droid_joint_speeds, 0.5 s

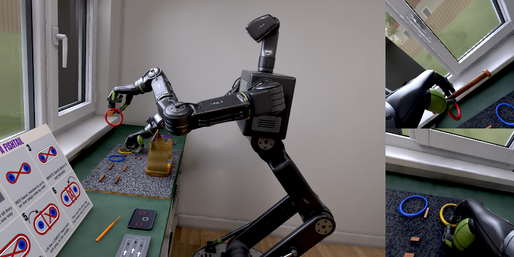R joints 36 35 -49 87 27 -50 69, 586 -164 5, 14 40 -90, 96 -28 2, 0, tips 19 33 106, 19 52 107, 6 44 65, -10 41 58, -22 41 53. L joints 72 18 -64 94 22 -84 58, 616 27 261, 35 1 -94, -94 6 -35, 9, tips 15 -34 125, 23 -58 125, 6 -58 125, -10 -43 56, -22 -42 51. Torso joints 377. Base. Camera 285 1239 515, 1 -97 -24, -99 -3 10

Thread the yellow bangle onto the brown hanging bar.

[0.10, 0.07, 0.00, 0.16, 0.09, -0.17, 0.03, 0.99, 0.000, 0.000, 0.001, 0.000, 0.000, 0.001, 0.000, -0.002, 0.004, -0.001, 0.002, 0.001, -0.001, 0.000, 0.003, 0.00, 0.00, 0.00, 0.01, 0.00, 0.00, 0.00, 1.00, 0.000, 0.000, 0.000, 0.000, 0.000, 0.000, 0.000, 0.000, 0.000, 0.000, 0.000, 0.000, 0.000, 0.000, 0.000, 0.001, 0.000, 0.000, 0.000]
